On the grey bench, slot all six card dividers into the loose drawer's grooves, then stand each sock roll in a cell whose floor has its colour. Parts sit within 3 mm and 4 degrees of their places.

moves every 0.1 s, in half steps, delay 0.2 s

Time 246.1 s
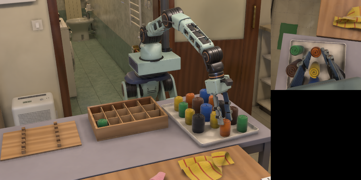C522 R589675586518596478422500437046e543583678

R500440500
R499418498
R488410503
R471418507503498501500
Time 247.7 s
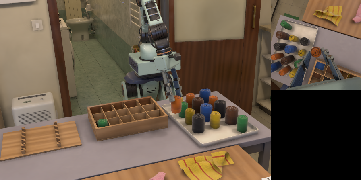C522 R533649598521596483438500422046e511558693

R394500521501488502500
R393500519501488502500
R393500522500488500500
R392500520500488500500
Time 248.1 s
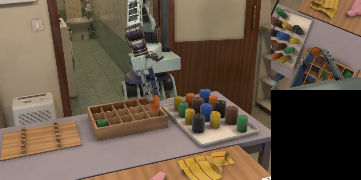C522 R510649602523596485445500416046e500557696

R400502519500492500500
R418506517501496502500
R441510512501498502500
R464512507
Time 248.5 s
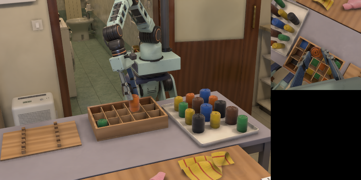C522 R488649606525596487451500413046e489559698

R485512503
R496510500
R500506500
R500504500
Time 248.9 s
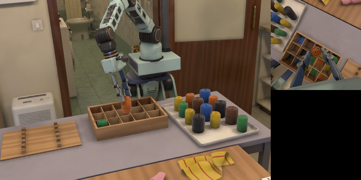C522 R481652608524596487452500412046e485560698

hold
hold
hold
R500514500
R500532500
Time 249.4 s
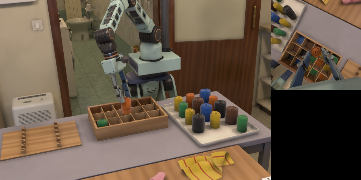C522 R481653608524596487452500412046e485561698

R500554500499500498500
R500566500
R501570502
R500562500498500501500
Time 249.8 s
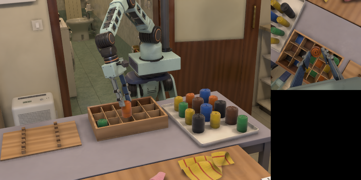C522 R481659608525596487452501412046e484563696

R500546500
R500532500
R500520500
R500512500
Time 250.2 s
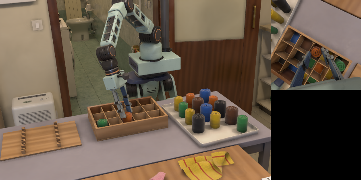C522 R481672608525596486452500412046e482567694

R500506500
R498506501
hold
hold
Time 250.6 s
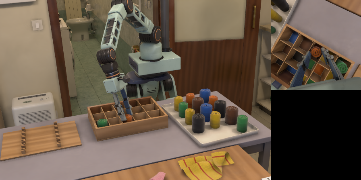C522 R481675608525596486452500412046e482568693

R500500500500500500500
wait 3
R499500498500500500511
hold
hold
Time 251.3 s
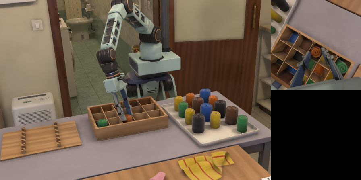C522 R481675608525596486452500412046e482568693

hold
R501496502
R501486502
R504472500501500502506
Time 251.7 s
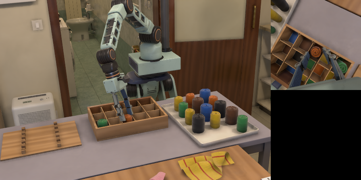C522 R481675608525596486452500412057e482568693

R513454499
R536450496
R567462493499502498500
R593480490501504497500
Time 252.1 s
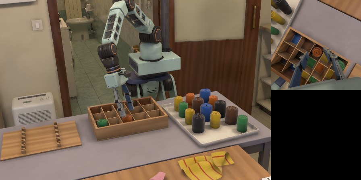C522 R483667608524596486452499412063e483565694

R602492489502506499500
R605498489500506500500
R607500488500506500500
R607500488499508498500
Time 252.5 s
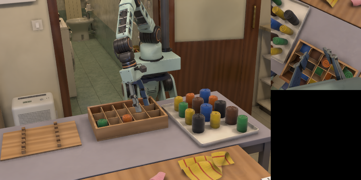C522 R500664606525596486450500414063e492560695

R605500489499508498500
R605500489499506498500
R605500489499506498500
R605500489500508500500
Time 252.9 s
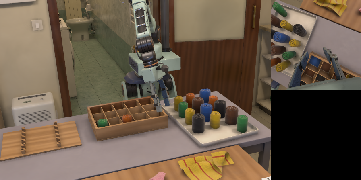C522 R523664603524596484445500417063e503559693

R607500488500508500500
R608500487499506498500
R604500488499506498500
R605500489499506498500
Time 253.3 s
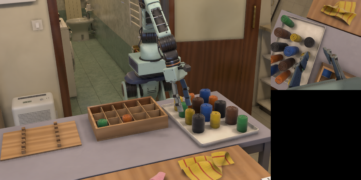C522 R549664601523596483440500420063e515560690

R605502489499506498500
R605500489499508498500
R605500489497508499500
R606500491497506499500
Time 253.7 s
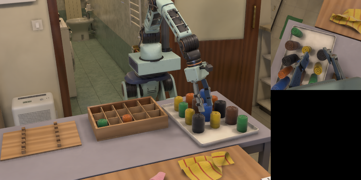C522 R573664598523595481436501423063e527563687

R608500490499506498500
R602502489499506498500
R589506490
R571510492
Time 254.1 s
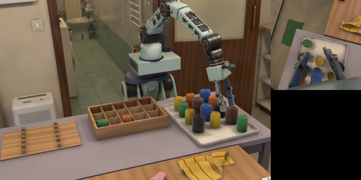C522 R596664596523595480432500427063e541571685

R544514495
R522514498
R509510499
R502506499
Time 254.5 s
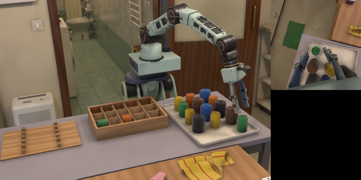C522 R609666594522595479431500427063e551580683

R498506501
hold
hold
R497514499
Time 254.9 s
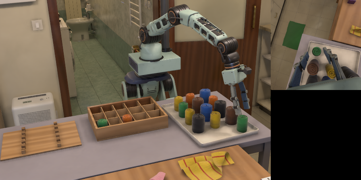C522 R609668594523595479431500427063e552581683

R497526499
R498532501
R498528501
R500520500
